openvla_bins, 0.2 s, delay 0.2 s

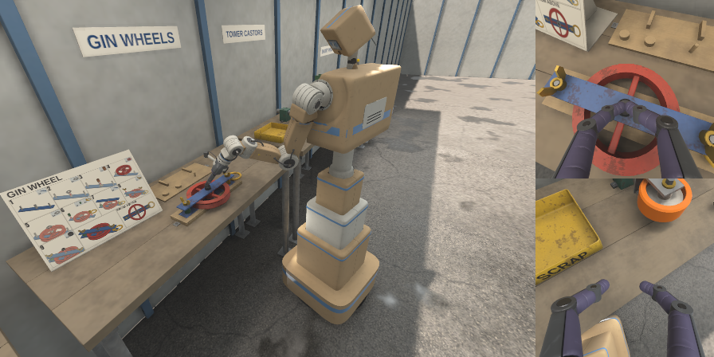R 337 -435 1773, -19 48 86, 92 -23 33, 43, tips 0 -31 146, 0 29 146. L -273 21 1150, -56 65 51, 17 -51 85, 0, tips 0 8 146, 0 -5 147. Base. Camera 678, -4 -86 -51

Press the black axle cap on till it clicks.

128 128 128 128 128 128 88 128 128 128 128 128 128 129 131 130 128 128 128 0 128 120 124 128 139 121 128 128 128
